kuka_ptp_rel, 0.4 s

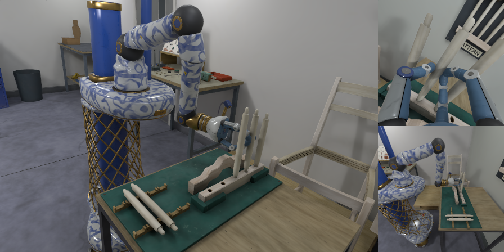R joints -3 65 8 124 -6 -96 83, 605 116 162, 97 22 -3, 22 -97 -1, 12, tips 0 -21 145, 5 9 141, -5 9 141. Torso joints 570. Base. Camera 991 -510 493, -67 63 -39, 66 75 7

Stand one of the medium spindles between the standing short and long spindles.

PTP_REL {A1 -0.02, A2 1.10, A3 -0.06, A4 -0.73, A5 -0.15, A6 -0.33, A7 -0.07}
GRIP(0.0)
